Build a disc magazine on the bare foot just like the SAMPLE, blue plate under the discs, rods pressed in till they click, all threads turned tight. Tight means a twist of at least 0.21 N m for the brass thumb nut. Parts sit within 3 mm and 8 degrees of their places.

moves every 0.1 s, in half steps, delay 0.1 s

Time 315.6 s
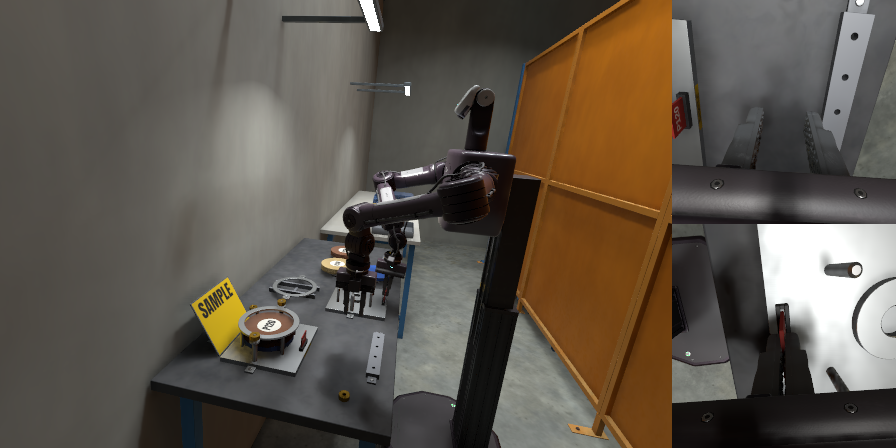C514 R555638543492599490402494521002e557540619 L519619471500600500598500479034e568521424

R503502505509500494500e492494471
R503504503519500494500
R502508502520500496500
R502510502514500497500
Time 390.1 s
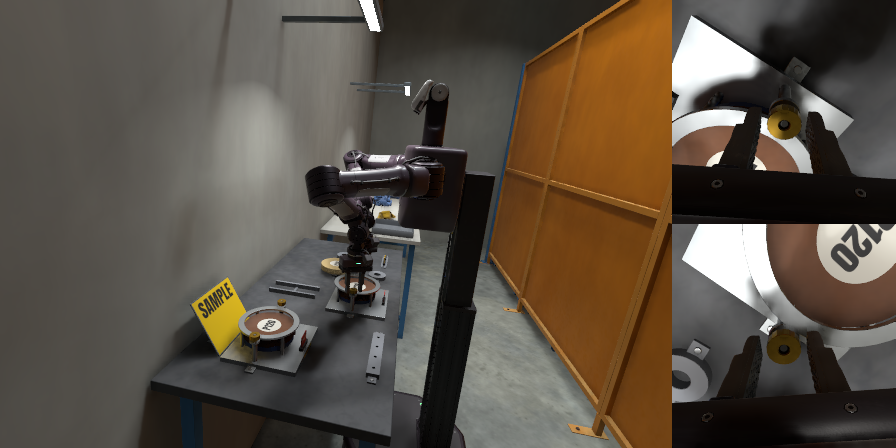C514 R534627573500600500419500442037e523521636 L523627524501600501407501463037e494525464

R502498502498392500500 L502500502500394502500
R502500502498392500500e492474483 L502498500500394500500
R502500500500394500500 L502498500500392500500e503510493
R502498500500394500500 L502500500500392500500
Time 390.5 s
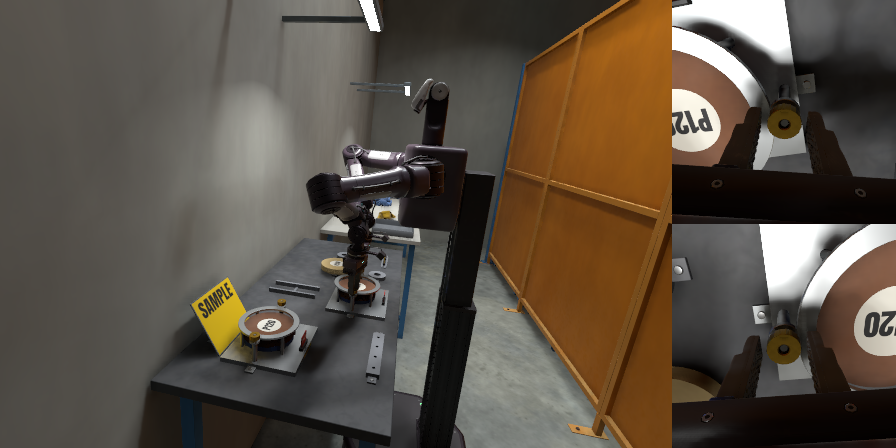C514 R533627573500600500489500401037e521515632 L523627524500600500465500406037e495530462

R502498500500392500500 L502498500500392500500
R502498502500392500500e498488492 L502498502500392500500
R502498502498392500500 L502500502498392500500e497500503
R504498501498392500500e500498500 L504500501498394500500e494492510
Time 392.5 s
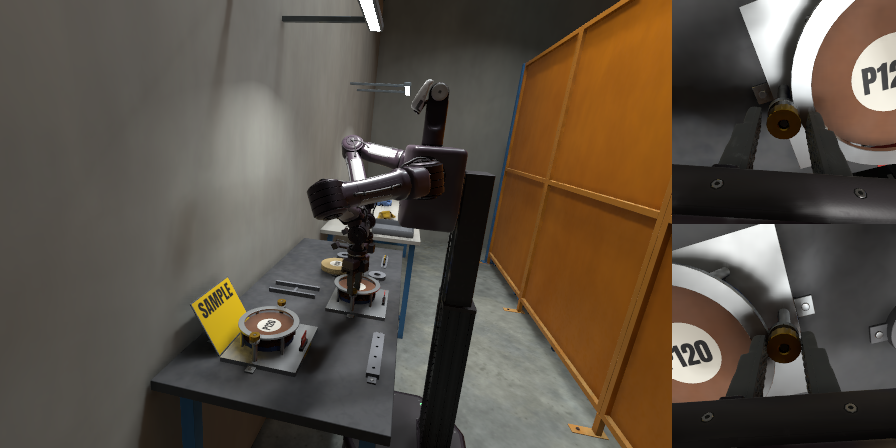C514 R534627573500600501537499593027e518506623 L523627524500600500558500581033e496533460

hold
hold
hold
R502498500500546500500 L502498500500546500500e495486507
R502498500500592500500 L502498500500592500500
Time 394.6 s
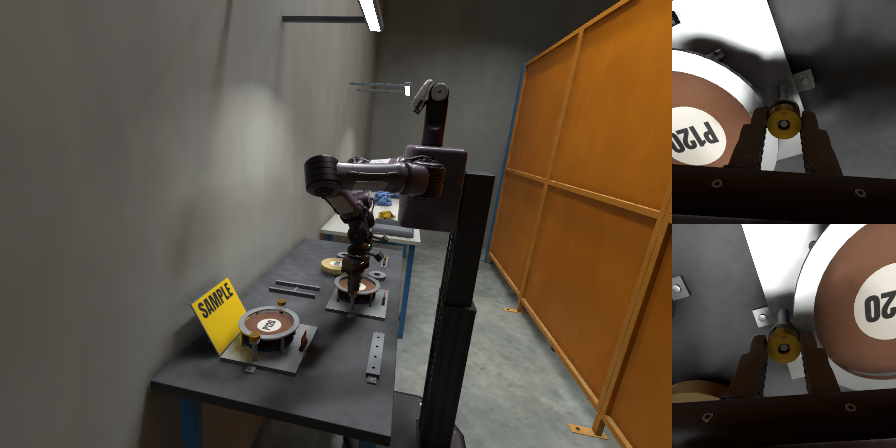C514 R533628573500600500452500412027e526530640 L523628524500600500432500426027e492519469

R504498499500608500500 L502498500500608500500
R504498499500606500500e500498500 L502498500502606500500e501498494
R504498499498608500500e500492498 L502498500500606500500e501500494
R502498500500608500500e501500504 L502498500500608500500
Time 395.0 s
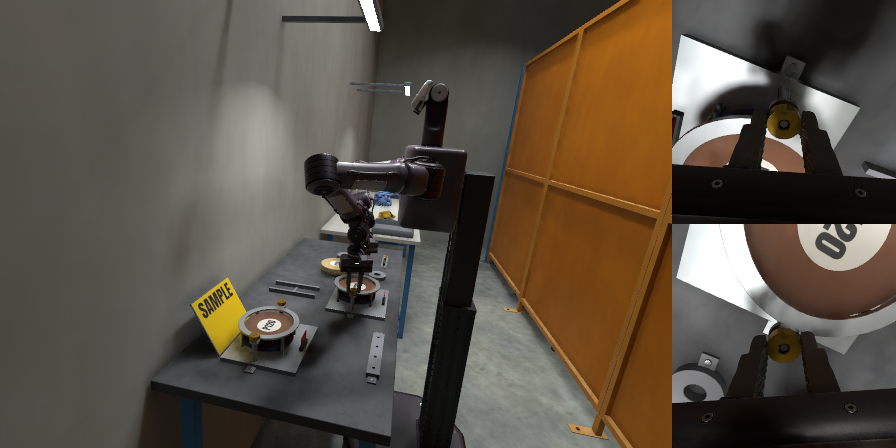C514 R533628573499600500403499476027e527532641 L523628524500600500400500500027e492519469

R502498500500608500500e498496498 L502498500500608500500e501500496
R502498500500608500500 L502498500500608500500
R502498500500606500500e507514505 L502498500500608500500
R502498500498600500510e505502503 L502498500500600500510
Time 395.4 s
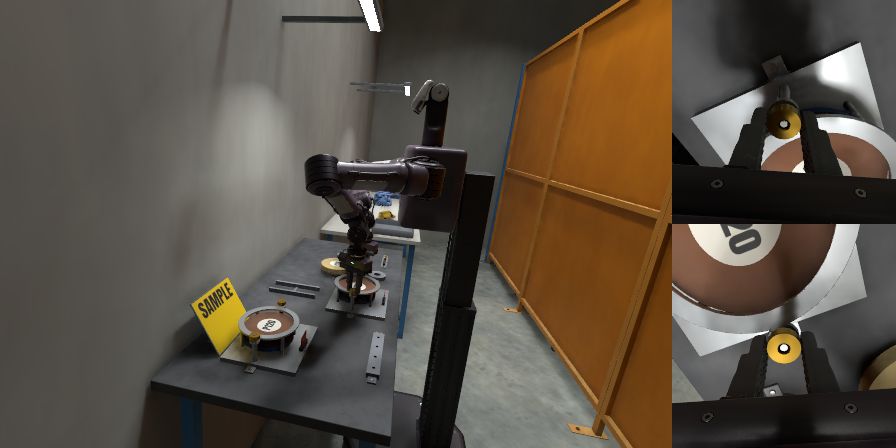C514 R534628573500600500417500556027e527532641 L523628524500600500433500574027e492519469

R502498500498562500500 L502498500500562500500e497494507
R502498500500522500500
hold
hold
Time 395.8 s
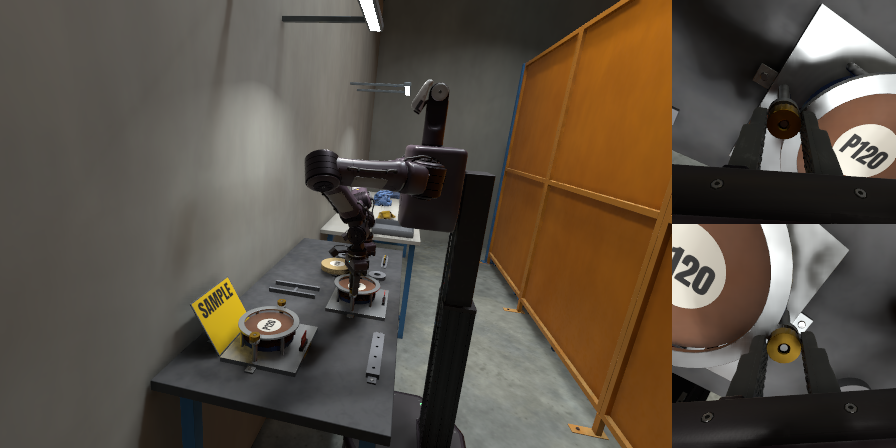C514 R533628573500600500453500588033e528533641 L523628524501600500475500597034e492517471

hold
hold
R502500500
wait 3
R504498499500454500500 L502500502500454500500
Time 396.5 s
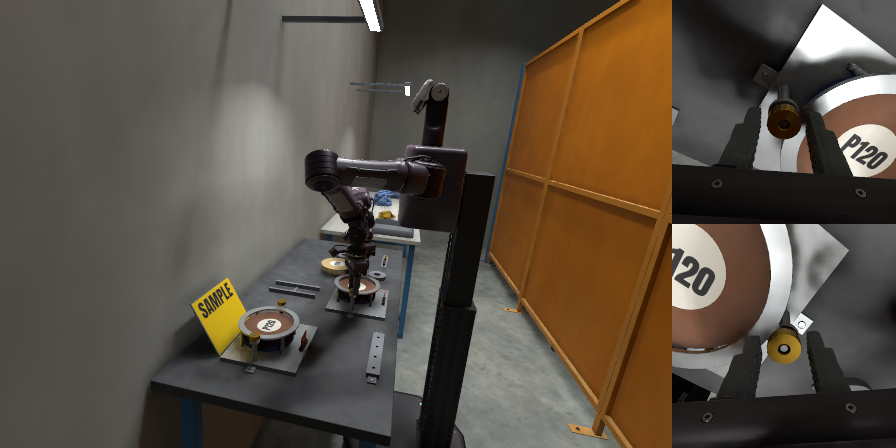C514 R533628573500600500453500588037e528533641 L523628524501600500475500597037e492516471

R504498499500406500500e491478496 L502500502500408500500
R502500500500392500500 L502500500500394500500
R500500500500392500500 L502498498500394500500
R502498500500392500500e490472492 L502498500498392500500
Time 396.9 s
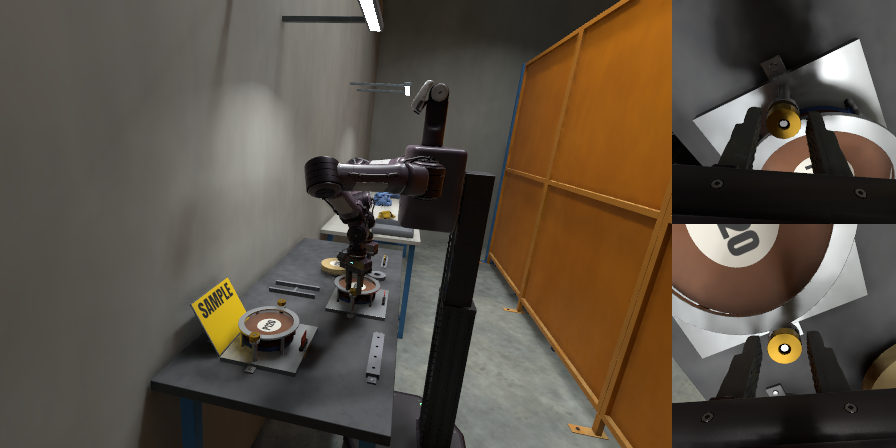C514 R534628573500600500408500540037e526530640 L523628524501600500421500561037e492520468

R502498500500394500500 L502500502498392500500
R502498500500392502500 L502500502500392502500e504516489
R502500500500392500500 L502498500500392502500
R502500500500394500500 L504498499500392500500
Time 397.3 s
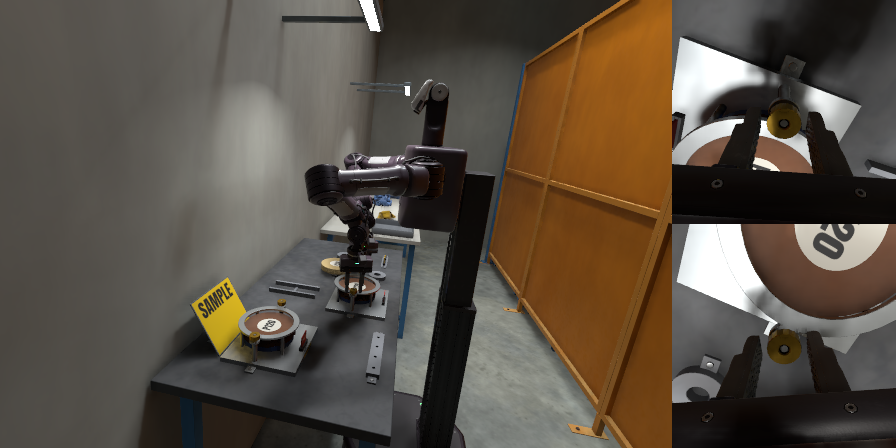C514 R534628573500600500409500460037e524524637 L523628524500600500401500483037e493525465

R502498500500392500500e492474490 L504500499500392500500
R502498500500392500500 L502500500500394500500
R502500500498392500500e493470485 L500500500500392500500
R502500502500392500500 L502500500500392500500e505520495
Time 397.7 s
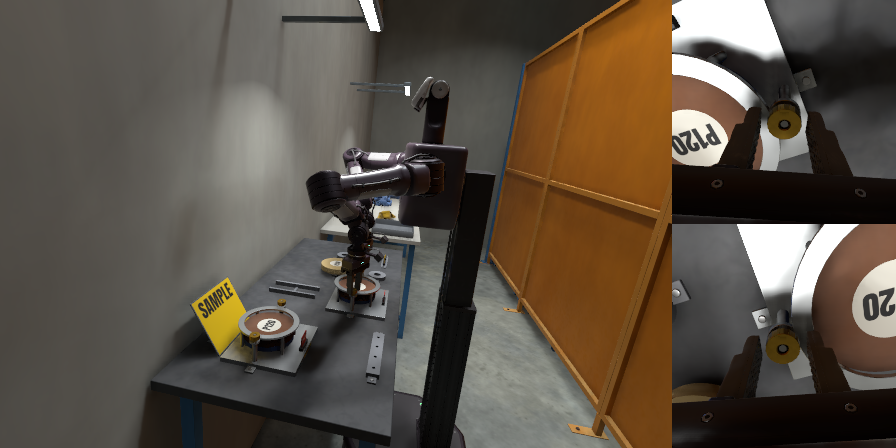C514 R534628572500600500468500405037e522519634 L523628524500600501446501416037e495529462

R502496502500392500500 L504496501500394500500
R502498500500392500500 L502496502498392500500
R504500501500392500500 L502500500498392500500
R502498502500394500500e499490494 L502500502500392502500e498498502
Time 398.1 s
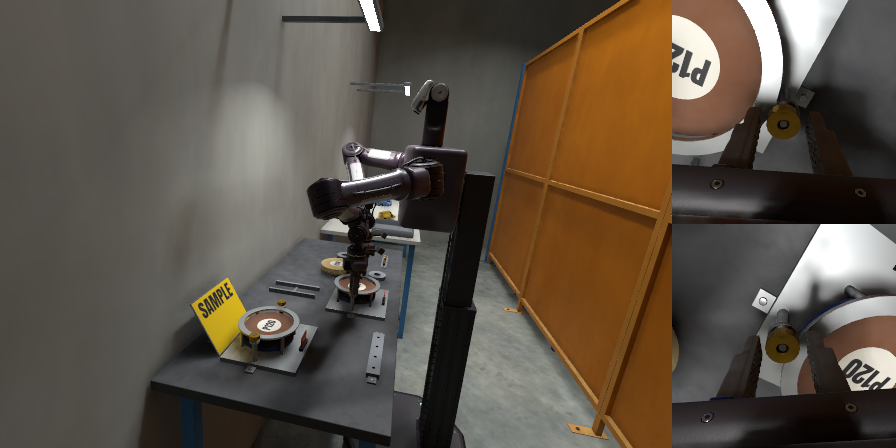C514 R534628573500600500549500413037e520513630 L523627524500600500526500403037e496533461

R502498500500392500500 L502500500500392502500e495488507
R502500502500392500500e500498500 L502498502500392500500
R502500502500394500500e501502506 L502498502500392498500e502504498
R502500500500392500500e500496500 L502500500500392500500e497490505
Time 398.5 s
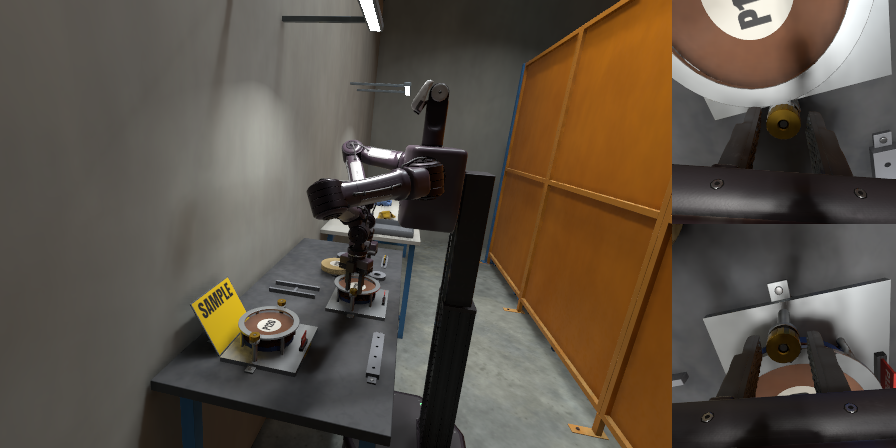C514 R534628573500600501597500477037e519511628 L523628524500600500589500455037e496533461

R502498500500392500500e500498502 L502500500500392500500
R502498500500392500500 L502498502500394500500
R502500500500392500500e500500502 L502498502500394500500e499498504
R502500500500394500500 L502500500500392500500e495488505
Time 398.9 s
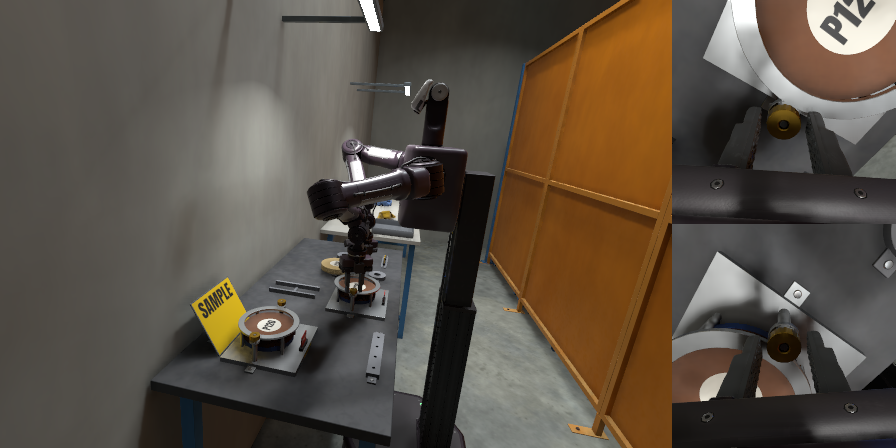C514 R533628573500600501582500557037e519510627 L523628524500600500594500535037e496534461

R502498502500400500500 L502498502500398500500
R502498502500438500500 L504498501500438500500
R502500500500480500500 L504500499500480500500
hold
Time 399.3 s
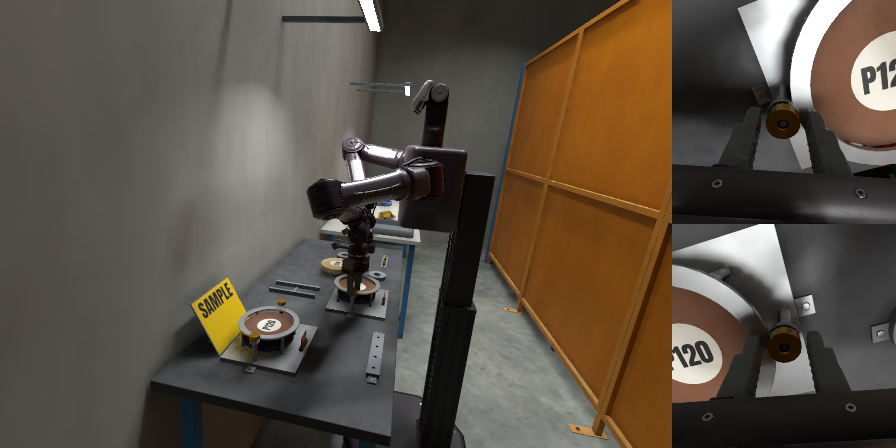C514 R534628573500600500537500593037e519508625 L523628524500600500558500581037e496533461

R502498502500500500463 L500498500500500500463
hold
hold
R502500500
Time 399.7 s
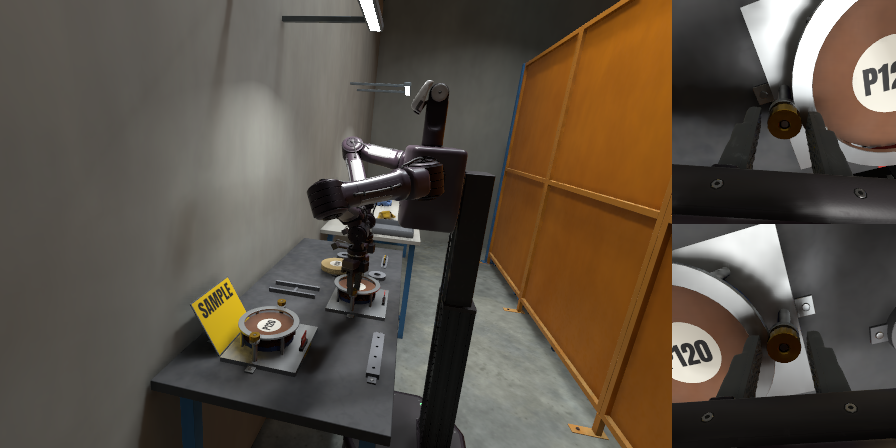C514 R534627573500600500537500593035e519507625 L523628524500600500558500581037e496533460

hold
hold
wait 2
R502500500500546500500 L502500500500546500500
R502500500500594500500 L502500500500594500500
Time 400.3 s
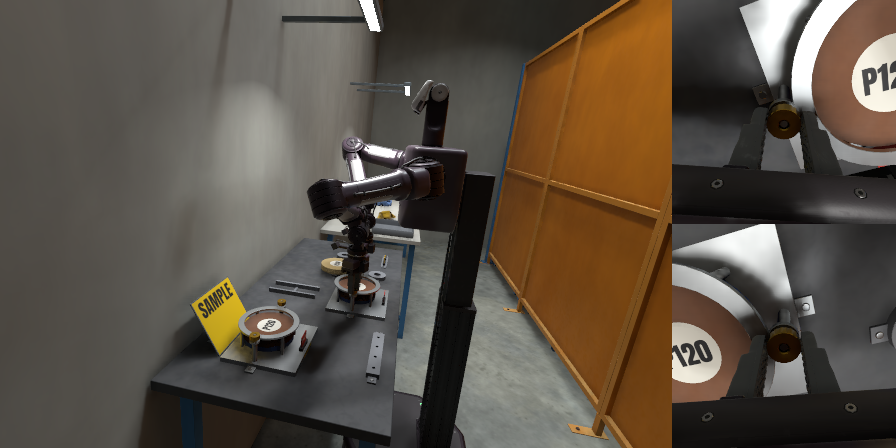C514 R534627573500600500537500593027e519507625 L523628524500600500558500581027e496533460

R502500500500608500500 L502500500500608500500e494482511
R502500500500608500500 L502500500500608500500
R502500500500606500500 L502500500500606500500
R502500500500606500500 L502500500500606500500e495480515
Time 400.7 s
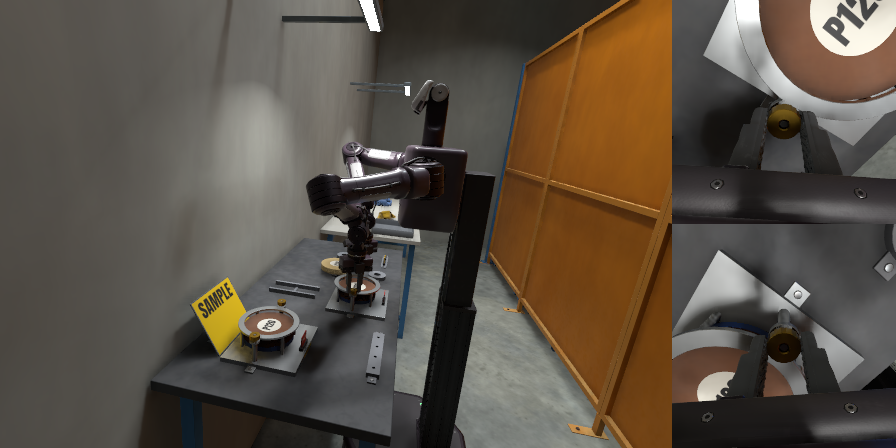C514 R534628573500600501591500541027e520514630 L523628524500600500598500518027e495530462

R502500500500608500500 L502500500500608500500
R502500500500608500500 L502500500500608500500
R504500499500608500500 L502500500500608502500e495480513
R504500499500608500500 L502500500500608502500
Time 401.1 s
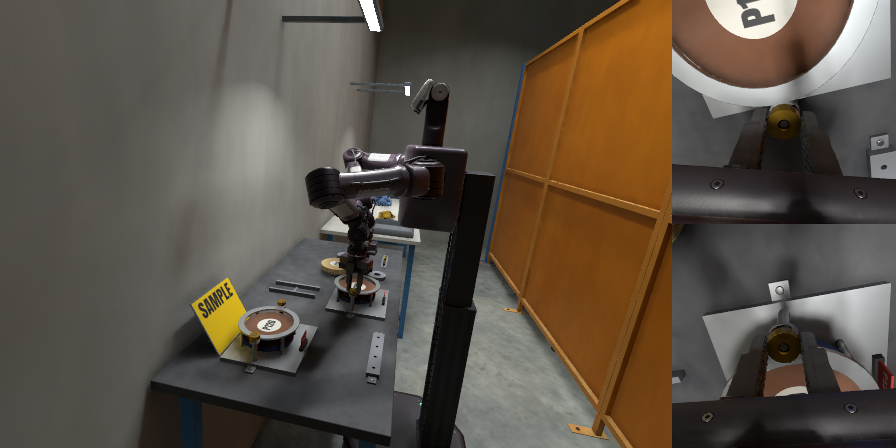C514 R533628573501600500592500461027e522520634 L523628524500600500580500440027e494526464

R504500499500608500500 L502500500500608500500
R504500499500608500500 L502500500500608500500
R504500499500608500500e511520512 L502500500500608500500e496478517
R504500499500608500500 L502500500500608500500
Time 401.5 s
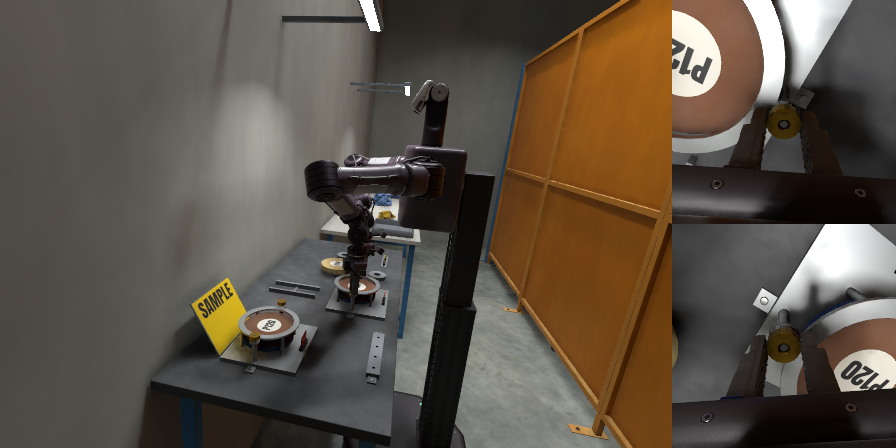C514 R533628573501600500532500405027e525526638 L523628524500600500509500400027e493522467

R504500499500606500500 L502500502500608500500e498498502
R504500499500608500500 L502500502500608500500
R504500499500608500500 L502500502500608500500
R504500499500608500500e505510503 L502500502500608500500e503504493
